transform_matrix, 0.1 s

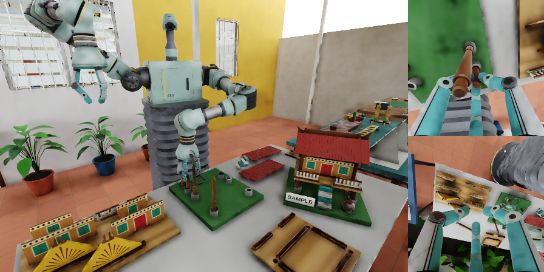R 375 -364 440, 0 0 -100, 0 100 0, 29, tips 0 -23 147, 20 11 147, -20 11 147. L 411 -85 98, 0 -4 -100, 45 -89 4, 11, tips 0 14 146, 11 -6 146, -12 -7 146. Base. Camera 1104 -328 530, -86 40 -33, 43 90 -2
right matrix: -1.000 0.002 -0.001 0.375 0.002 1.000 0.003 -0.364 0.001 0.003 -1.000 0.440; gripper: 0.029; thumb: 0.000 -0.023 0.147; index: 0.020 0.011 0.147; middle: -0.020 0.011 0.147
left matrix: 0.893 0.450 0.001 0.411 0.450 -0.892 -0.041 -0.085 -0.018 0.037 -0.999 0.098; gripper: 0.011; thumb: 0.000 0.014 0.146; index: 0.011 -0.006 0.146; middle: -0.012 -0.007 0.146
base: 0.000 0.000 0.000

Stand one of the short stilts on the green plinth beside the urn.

right matrix: -1.000 0.002 -0.001 0.375 0.002 1.000 0.001 -0.364 0.001 0.001 -1.000 0.440; gripper: 0.030
left matrix: 0.893 0.450 0.001 0.411 0.449 -0.892 -0.043 -0.085 -0.019 0.039 -0.999 0.084; gripper: 0.000; thumb: 0.000 0.004 0.141; index: -0.001 0.002 0.138; middle: 0.000 0.000 0.140
